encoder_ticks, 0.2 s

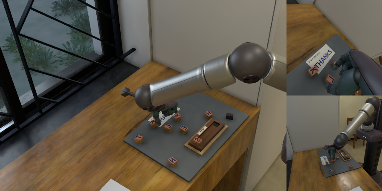R joints -50 59 -30 73 -12 68 117, 569 186 78, 1 -4 -100, 15 -99 4, 21, tips 15 22 124, 15 72 125, 6 44 73, -10 40 66, -21 39 59. Torso joints 644. Camera -25 982 1040, 49 -58 -65, -79 -61 -6
1480,2723,1705,2879,1915,2817,3385,21,15,22,124,15,72,125,6,44,73,-10,40,66,-21,39,59,644

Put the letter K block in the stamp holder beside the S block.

1574,2845,1706,2625,2009,3035,3479,21,15,22,124,15,71,125,6,44,74,-10,40,66,-21,39,59,644
